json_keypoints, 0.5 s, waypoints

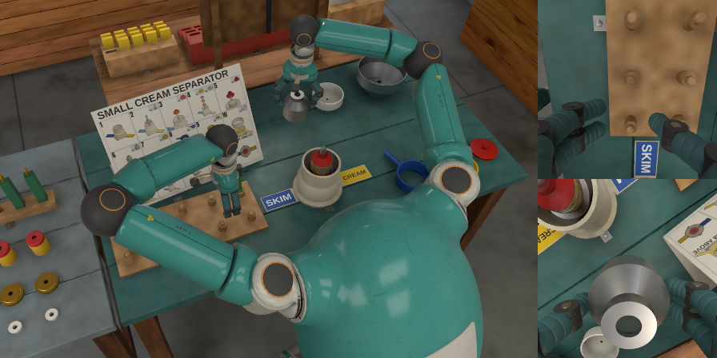R 542 -127 210, 0 0 -100, 62 78 0, 63, tips 0 -40 145, 12 40 146, -12 40 146. L 393 168 126, -1 0 -100, 98 -18 -1, 38, tips 0 28 145, 12 -27 147, -12 -27 147. Base. Camera -264 448 1174, 51 -31 -80, -50 -87 2
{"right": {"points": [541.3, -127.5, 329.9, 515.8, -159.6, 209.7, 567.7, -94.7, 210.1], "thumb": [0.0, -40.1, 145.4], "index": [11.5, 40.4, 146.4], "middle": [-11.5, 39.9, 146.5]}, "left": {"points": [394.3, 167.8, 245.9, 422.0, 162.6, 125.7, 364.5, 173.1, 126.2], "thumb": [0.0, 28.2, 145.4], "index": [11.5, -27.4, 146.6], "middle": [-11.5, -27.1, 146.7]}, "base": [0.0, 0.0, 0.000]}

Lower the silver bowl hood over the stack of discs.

{"right": {"points": [438.5, -122.1, 367.2, 416.6, -148.4, 247.2, 459.3, -95.0, 247.2], "thumb": [0.0, -22.8, 142.3], "index": [11.5, 25.7, 144.4], "middle": [-11.5, 26.3, 144.6]}, "left": {"points": [394.2, 167.7, 245.9, 422.0, 162.6, 125.7, 364.4, 173.2, 126.2], "thumb": [0.0, 27.7, 145.3], "index": [11.5, -27.5, 146.5], "middle": [-11.5, -26.6, 146.6]}, "base": [0.0, 0.2, 0.000]}
